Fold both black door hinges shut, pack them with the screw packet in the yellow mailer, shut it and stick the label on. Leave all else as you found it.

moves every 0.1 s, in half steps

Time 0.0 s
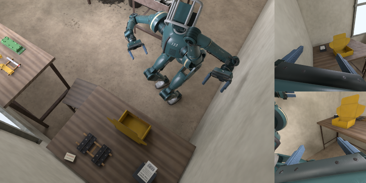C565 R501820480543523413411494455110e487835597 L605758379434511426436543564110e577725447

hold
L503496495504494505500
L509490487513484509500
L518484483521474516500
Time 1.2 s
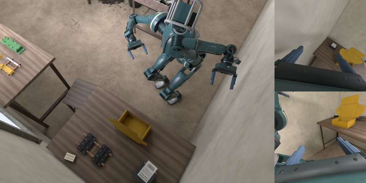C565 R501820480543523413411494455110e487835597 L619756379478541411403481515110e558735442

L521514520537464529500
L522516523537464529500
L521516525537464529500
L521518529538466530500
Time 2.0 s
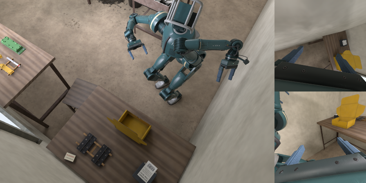C565 R501820480543523413411495455110e487835597 L629766396485576437416456467110e562734436

L531536569503540477500
L529538568492546468500e533474540
L532540572489546467500e534476543
L530538566488538471500e532482529
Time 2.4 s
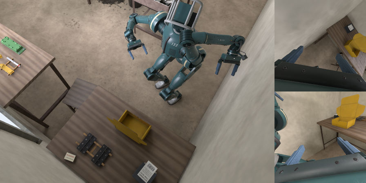C565 R501820480543523413411494455110e487835597 L636774411482576438403476498110e570728445

L523532554492526477500e524486520
L511522533496514486500e513492514
L506508515498506495500
hold
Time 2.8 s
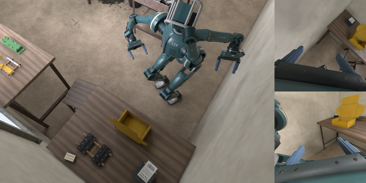C565 R501820480543523413411494455110e487835597 L639778417483576437402484508110e573726448

hold
hold
R500496500 L498496499
R500488500e500488500 L498488499e498488499
R500474500e500474500 L500474500e501474498
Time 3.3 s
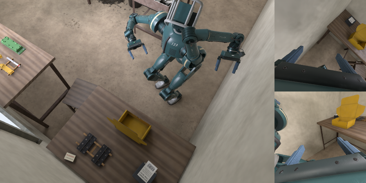C565 R501818480543523413411495455110e487834596 L638776417483576437402484508110e573725448

R500462500e500462500 L502464501e501462498
R500454500e498456499 L500454500e500460500
R500448500e496454498 L500446500e499458502
R500452500e498456499 L500450500e499458502
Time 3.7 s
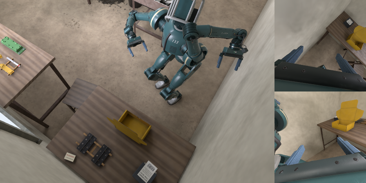C565 R501809480543523413411494455110e487825596 L638767417483576437402484508110e573717448

R500458500e500458500 L500458500e500458500
R500460500e500460500 L500460500e500458500
R500458500e500458500 L500458500e500458500
R500456500e500458500 L500458500e500458500
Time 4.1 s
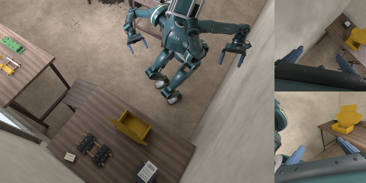C565 R501800480543523413411494455110e486816596 L639758417483576437402484508110e573708448

R500460500e502458501 L500460500e500458500
R500462500e502460501 L500462500e500458500
R500458500e500458500 L500458500e500458500
R500458500e500458500 L501458498e500458500
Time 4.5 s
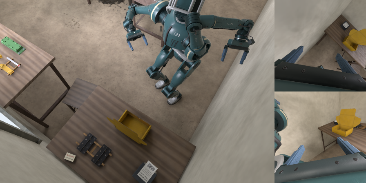C565 R501791480543523413411495455110e486807596 L638749417483576437402484508110e573699448

R500460500e500460500 L501460498e500458500
R500462500e500460500 L500460500e500458500
R500460500e500458500 L500460500e500458500
R500464500e502460501 L500464500e500458500
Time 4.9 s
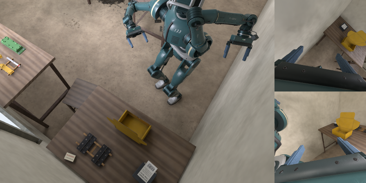C565 R501782480543524413411495455110e487798596 L639740417483576437402484508110e573690448

R500472500e505466503 L500474500e501460498
R500486500e504480502 L500486500e501476498
L500496500
hold
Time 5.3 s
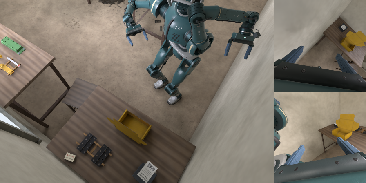C565 R501779480543523413411494455110e487794597 L639737417483576437402484508110e573685448

hold
hold
hold
B503500503
B510500508
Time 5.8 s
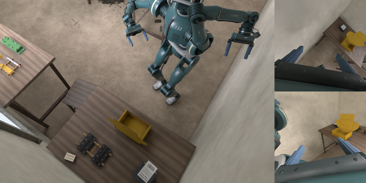C565 R501778479543523413411494455110e487794596 L639737417483576437402484508110e573685448

B520500516
B529500524
B538500532
B546500539
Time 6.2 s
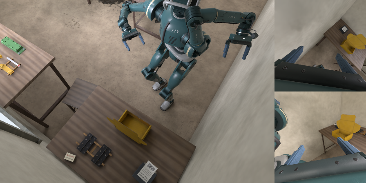C565 R494778468548523416414494449110e472793584 L635736415487576436401484501110e568685441

B553501545
B558502549
B563502553
B567502556
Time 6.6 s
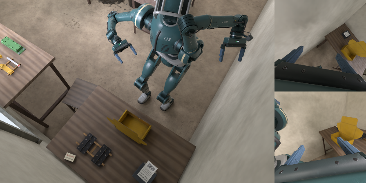C565 R481778442560523423422494437110e443794553 L629736409496576435402484487110e558685426

B570502559
B571503560
B570503559
B568502558
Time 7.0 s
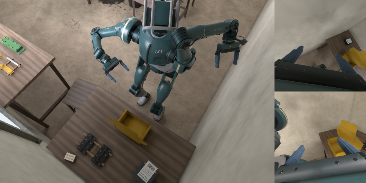C565 R471778407573523435434495425110e413794510 L621736401508576435406484470110e549685405

B566502556
B562502553
B557501548
B550501542
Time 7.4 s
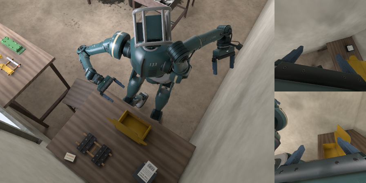C565 R467779375582524448447495415110e394794468 L617737393518576437412484455110e545685386

B543501536
B535500530
B527500523
B517500515
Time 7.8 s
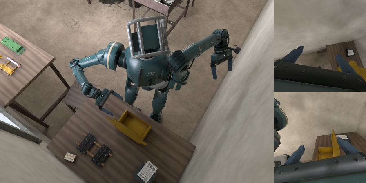C565 R467779356586524455455495411110e386794442 L614737387524576439416484448110e543685374

B508500507
hold
hold
hold
